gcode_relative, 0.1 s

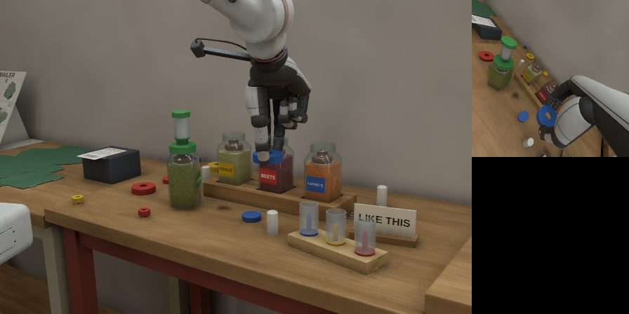R 433 -468 153, 1 0 -100, 100 2 1, 52, tips 21 31 176, 33 104 178, 9 104 177, -14 61 79, -31 60 72. Base. Camera -568 -695 393, 93 27 -24, 27 -96 -3

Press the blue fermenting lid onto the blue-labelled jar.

G91 G1 X14.7 Y-13.5 Z10.0 A0.0 B0.0 C0.0 S37.1
